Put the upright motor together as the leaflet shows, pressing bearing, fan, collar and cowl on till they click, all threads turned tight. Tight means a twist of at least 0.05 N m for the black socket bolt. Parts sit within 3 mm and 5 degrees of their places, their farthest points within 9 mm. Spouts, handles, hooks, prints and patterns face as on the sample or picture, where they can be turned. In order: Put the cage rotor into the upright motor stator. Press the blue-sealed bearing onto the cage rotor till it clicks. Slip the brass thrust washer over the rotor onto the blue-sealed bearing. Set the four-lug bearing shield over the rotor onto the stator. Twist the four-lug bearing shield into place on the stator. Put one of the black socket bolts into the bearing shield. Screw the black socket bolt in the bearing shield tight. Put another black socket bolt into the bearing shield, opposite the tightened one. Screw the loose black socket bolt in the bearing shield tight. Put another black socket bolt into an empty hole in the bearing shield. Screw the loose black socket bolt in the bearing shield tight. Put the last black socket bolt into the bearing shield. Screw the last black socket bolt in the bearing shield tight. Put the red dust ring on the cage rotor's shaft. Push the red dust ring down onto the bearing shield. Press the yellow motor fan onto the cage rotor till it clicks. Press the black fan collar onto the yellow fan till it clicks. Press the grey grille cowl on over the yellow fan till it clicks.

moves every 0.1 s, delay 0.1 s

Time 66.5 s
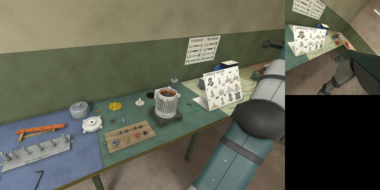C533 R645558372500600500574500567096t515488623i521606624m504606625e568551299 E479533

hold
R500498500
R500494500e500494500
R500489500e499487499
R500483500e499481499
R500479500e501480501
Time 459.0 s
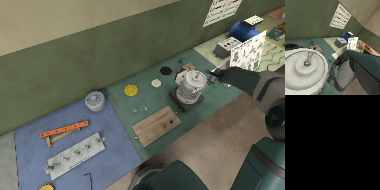C558 R599647365483598513559500581000t516537606i519556608m506545563e569548264 E558558

hold
hold
R500500500500500500500
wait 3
Rt506520486i504483488
Rt502509495i501492496
Rt500499500i500501500
Rt500497500i500503500
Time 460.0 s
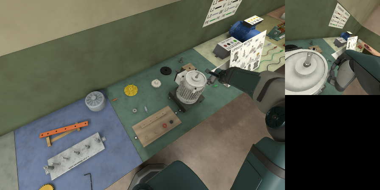C558 R599647365482597514560500580000t516537607i519556608m506545563e569547264 E558558

Rt500495500i499505500
Rt500495500
Rt501498500i500503500m500499505
Rm500498507
Rm500498508
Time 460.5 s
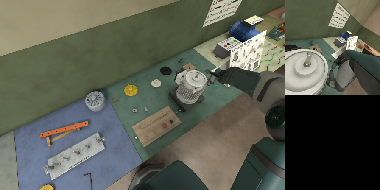C558 R599647365482597514560500580005t516532606i518561608m506544564e569548264 E558558

Rt501500500m500500506
Rm500501504
Rt501500500
hold
R500499499t500497500i499503500m500500501
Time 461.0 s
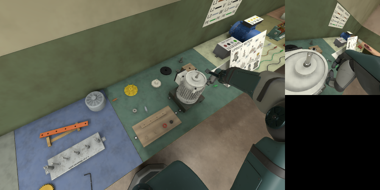C558 R599647365482597514560500580005t518532606i518561608m506544573e569548264 E558558

R500493498t499490500i498511500
R499484497t499490500
R492476488499498499500
R484472477499496498500t500497500
R477475467498494498500
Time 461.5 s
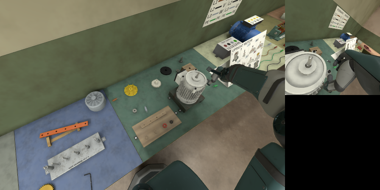C558 R597639362482598513559500581020t517522606i517572608m506544574e567544260 E558558

R472480462498492497500
R468488460498491496500
R466494459497490496500
R464504461497489496500
R463514465497489496500
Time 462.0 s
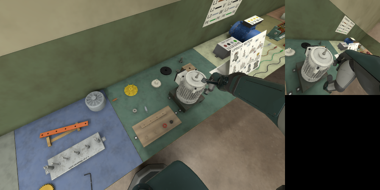C558 R582632341488599508546498589021t517522606i517572608m506544574e559531242 E558558

R463525471497488496500
R464532476498488496500
R465537480498487496500
R466540482498487496500
R467541484498487496500
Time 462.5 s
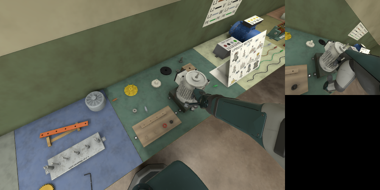C558 R564647327494600502524499597021t517522606i517572608m506544574e554529238 E558558

R468542486499487496500
R468543487499488497500
R469544487499490498500
R470544487500492499500
R472544487500493500500
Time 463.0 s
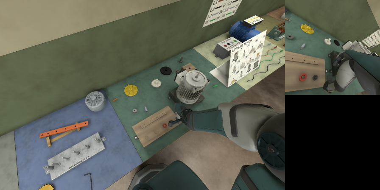C558 R548670319500600500503500600021t517522606i517572608m506544574e551536252 E558558

R476542489500494500500
R480540492500495500500
R486532495500497501500
R492522497
R496511498500499500500
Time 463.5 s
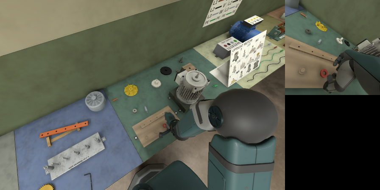C558 R538691315500600500494500600021t517522606i517572608m506544574e545550270 E558558

R499504499
hold
hold
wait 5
R499505500
R499510501
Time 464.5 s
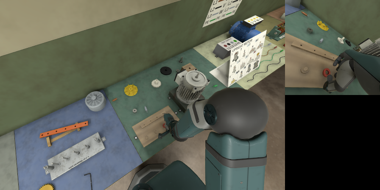C558 R538693315500600500493500600021t517522606i516572608m506544574e544553272 E558558

R500512501
R500512500
R500511499
R500510500
hold
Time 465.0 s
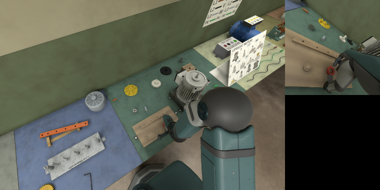C558 R538699315500600500493500600021t517522606i517572608m506544574e544558277 E558558

R500502500
hold
hold
Rt500505500i501494500
hold
Ri501494500
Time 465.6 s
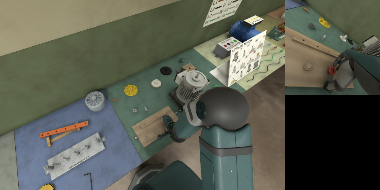C558 R537700315500600500493500600017t517524606i517569608m506544574e544559278 E558558

Ri500494500
Rt500497500i500499499
Rt500500499i501497498m500500499
Rt500504498i501496497m500500497
Rt501507498i501494498
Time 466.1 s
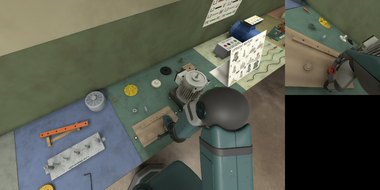C558 R538700315500600500493500600015t517524606i518565607m506544574e544559278 E558558

Rm500500497
Rt500506498i501493498m500500497
Rt500507498i501492497m500500497
Rt500506498m500500497
Rm500500497
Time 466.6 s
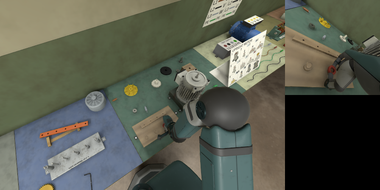C558 R537700315500600500493500600012t518527606i518565608m506544569e544559278 E558558

R500499500
R500496500m500500497
R500492500
R500488500
R501484501m500501498
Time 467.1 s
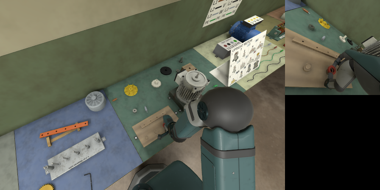C558 R537698315500600500493500600011t518528607i518565608m507544564e544558276 E558558

R502478503501501500500
R504472506
R507465510500502500500
R510461513499503500500
R512457517500503500500
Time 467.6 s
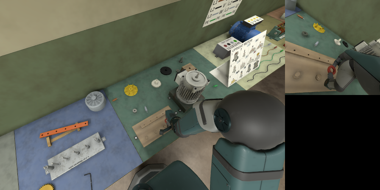C558 R540683318500600500495500600012t518528607i518565608m507545563e546547267 E558558

R513455519500504500500
R515454521500504500500
R516455522500504500500
R516455522500503500500
R517456522500503500500
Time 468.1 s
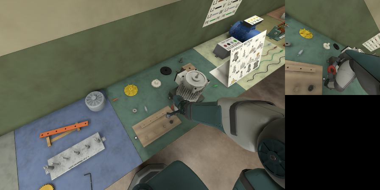C558 R547659329500600500502500600012t518528607i518565608m507545563e549535251 E558558

R518457523500504500500
R519458525500504500500
R520459527500504500500
R522462528500504500500
R525467530500504500500
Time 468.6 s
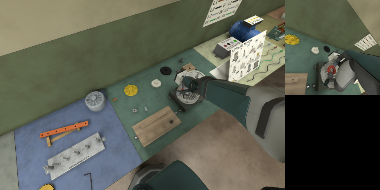C558 R556636342499600500509500600012t518528607i518565608m507545563e552531243 E558558

R529473533500504500500
R532479536500505500500
R533485536501505500500
R532494533501504500500
R529501528501504500500
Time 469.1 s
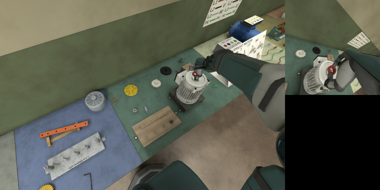C558 R572625361500600500518500598012t518528607i518565608m507545563e556535251 E558558

R523508522500503500500
R517513515500502500500
R511514508
R506511503
R502506501501500500500
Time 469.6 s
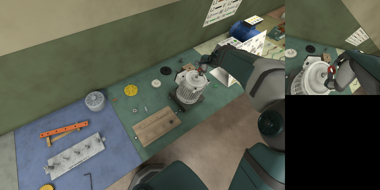C558 R581630369500600499522501598012t518528607i518565608m507545563e560543261 E558558

R501502500
R500500500501500500500t499506497
hold
hold
hold
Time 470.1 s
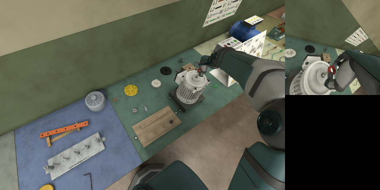C558 R581631370500600500522500597012t517528606i517565608m507545563e561543261 E558558

hold
hold
hold
R500501499
R499502498
R499503497
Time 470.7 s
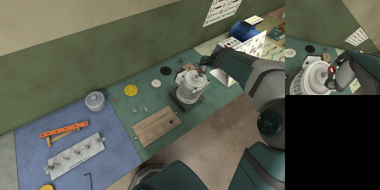C558 R581631370500600500522500597012t517528606i517565608m507545563e561543261 E558558

R499503498
R500502500
R501503501
R502503501
R502503501
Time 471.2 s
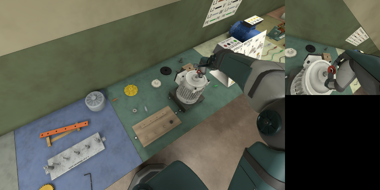C558 R581633369500600500522500597012t517528606i517565608m507545563e561543262 E558558

R501503500
R500504500
R500504500
R500503500
R500502499
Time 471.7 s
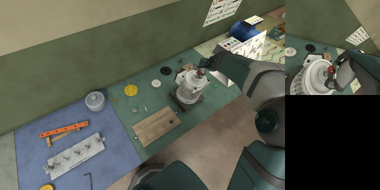C558 R582635369500600500522500597012t517528606i517565608m507545563e561544262 E558558

hold
hold
Rt499504498i501493498
Rt500501499i501498499
Rt500499500i500501500
R500500500t500496500i500503500
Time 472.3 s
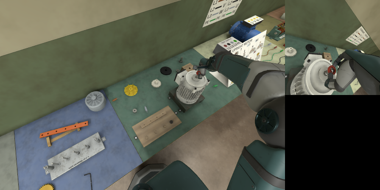C558 R581635369500600500522500597012t517528606i517565608m507545563e561544262 E558558

hold
hold
Rt499500500i500501499m500499502
Rt500501500m500499506
Rm500499508
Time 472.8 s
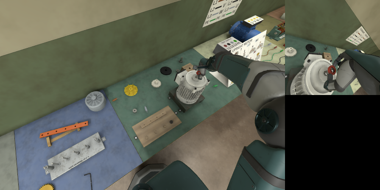C558 R581635369500600500522500597017t517524606i517568608m507544564e561544263 E558558

R500497500m500499507
R501493500m500500505
R501492500m500500503
R501493499m500501502
R500496500
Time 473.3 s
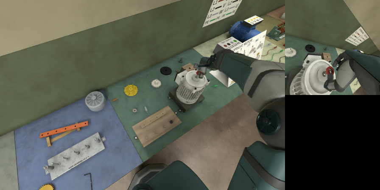C558 R582633369500600500522500597016t517525606i517569607m506543573e561544262 E558558

R500498500
hold
hold
Rt500505500i500495500
hold
R500503500i500495500
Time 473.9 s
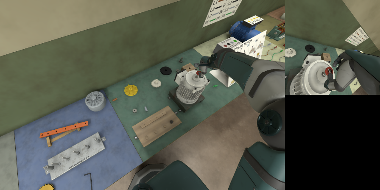C558 R582632369500600500522500597013t517527607i517566607m506544574e561543261 E558558

R500505500
R500506500t500501500
R500507500t500498500
R500511499499500500500t500499499i500498499
R500515499t501503499i501495499m500500497
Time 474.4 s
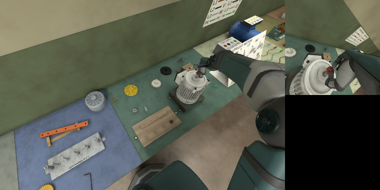C558 R582634370500600501522499597008t517530606i518562607m507544574e561544263 E558558

R500516499t501505499i501494499
R500515499i501495499m500500497
R500514500t501504500i501496500m500500497
R501514499t500500501i500499501m500500497
R501513499t500496503i499502503m500500497
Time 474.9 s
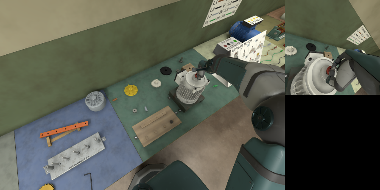C558 R582639370500600500522500597000t518535603i519557605m507544569e562546265 E558558

R500513499t500495503m500500499
R500512499m500500502
R500511499
R500513498t500499501m500500504
R500515498
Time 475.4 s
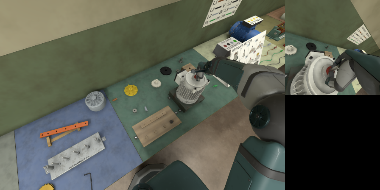C558 R582642370500600501522499597003t518532605i519557605m507544570e562547266 E558558

hold
Ri499505503
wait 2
R500504499t500500502i499503503
R500492499t500501502i499501503m500500498
R501476500t501501501m500500497
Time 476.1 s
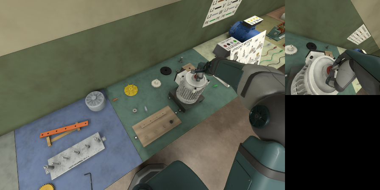C558 R582642370500600500522500597003t517533604i519559604m507544572e562547266 E558558

R501461499t500498501i499503502m499500502
R500462498m499499504
R500475500
R500490501m500500501
hold
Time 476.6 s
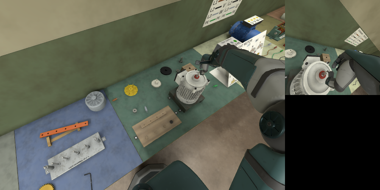C558 R582628369500600500522500597006t517532606i518563608m506543574e561542260 E558558

hold
R500498500
R501496500
R501496499
hold
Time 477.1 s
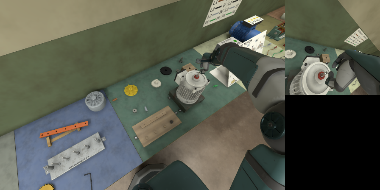C558 R582626369500600500522500597006t517531606i518563608m506543574e561542260 E558558

hold
hold
Rt500499501i500501502m500500501
Rt501493509i499509511m500499510
Rt501479517i499524517m499511532
Rt499466516i502536513m498540547
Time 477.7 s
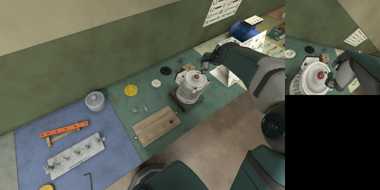C558 R582626369500600500522500597013t518527612i517569616m506542581e561542260 E558558

Rt498466508i501530504m498560538
R500500500i504516498m499551517
Rt498491498i503506498m500527502
Rt499496499m500510499
hold
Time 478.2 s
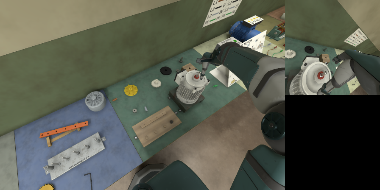C558 R582626369500600500522500597096t516490624i520602625m504604625e561542260 E558558

hold
hold
R491501504500498500500t500514501i500493500m500490500
R481503508501497500500t500516501i500490500m500488500
R470506511501495500500t500514501i500490500m500488500
R461508513500493500500t500512500i501491499m500488500
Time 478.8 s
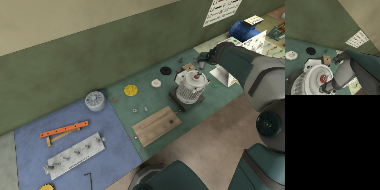C558 R577627371500600500519500598078t516501624i521593626m504596625e559543261 E558558

R455512514500492500500t500513500i501490500m500488500
R452515513500492500500t500512500i500489500m500488500
R451518511500492500500t500511500i500488500m500488500
R452520509500492500500t500509500i500488500m500488500
R452523507500492500500t500499500i500499500m500499500
